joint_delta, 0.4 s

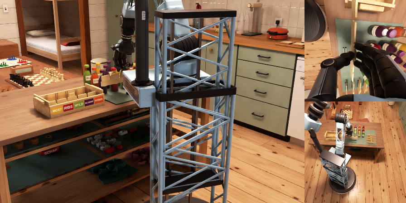R joints -19 21 -6 128 13 19 -22, 589 136 989, 19 8 -98, 89 40 20, 0, tips 0 -13 175, 30 6 176, 0 10 179, -30 6 176. Torso joints 543. Base. Camera -1354 562 1464, 90 -28 -33, -30 -96 0

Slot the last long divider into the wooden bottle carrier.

R346521451464488517623499t500507497i500500500m500491497r500500500 B500500500
